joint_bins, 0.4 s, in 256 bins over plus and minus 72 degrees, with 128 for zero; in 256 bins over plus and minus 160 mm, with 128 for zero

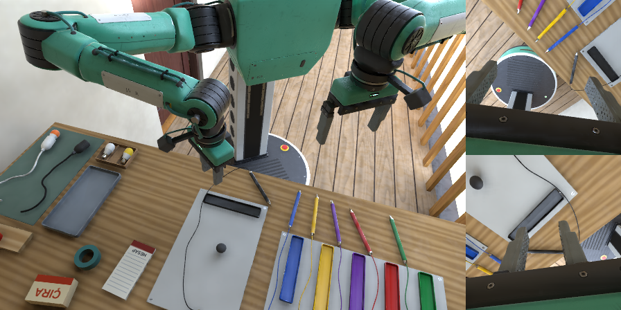R joints 126 64 -122 118 104 -85 -59, 488 -337 957, -2 -1 -100, -95 -32 2, 38. L joints 111 6 -89 77 -70 98 -107, 574 -70 1094, 0 0 -100, 0 -100 0, 110. Torso joints 540. Camera 917 -425 1514, -63 21 -75, 31 95 0

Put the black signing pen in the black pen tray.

117 112 133 131 126 137 76 87 128 128 128 128 128 128 128 255 129
